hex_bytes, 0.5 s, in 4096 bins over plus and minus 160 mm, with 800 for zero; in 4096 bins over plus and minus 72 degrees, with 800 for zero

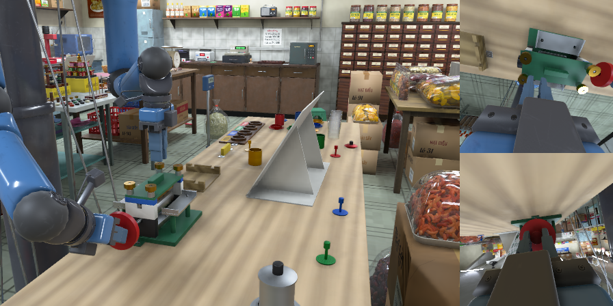R -229 386 732, 23 56 80, -97 3 25, 24. L -174 286 959, -1 100 1, -28 1 -96, 14. Base. Camera 1273, 0 28 96, 100 -1 0

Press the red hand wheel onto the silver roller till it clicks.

8097F584C8117A2846FFF800800800800800800DA0800800800
